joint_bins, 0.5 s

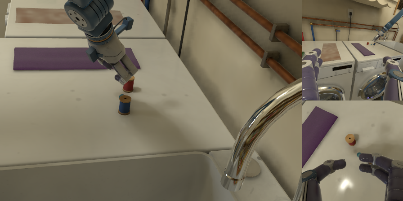R joints 128 45 97 50 2 8, 608 -436 936, 53 4 -85, -15 -98 -15, 24, tips 0 -21 130, 12 20 131, -12 20 131. L joints 102 41 62 70 -92 -51, 610 337 1040, 40 -92 -6, -92 -40 5, 126, tips 0 75 145, 12 -74 147, -12 -74 147. Torso joints 817. Camera -51 -865 1371, 75 37 -54, 51 -85 12

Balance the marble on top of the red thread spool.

113 116 102 69 94 129 49 128 128 128 128 128 128 128 128 128 128 128 128 128 128 128 255 128 128 128 128 128 128 128 128 128 128
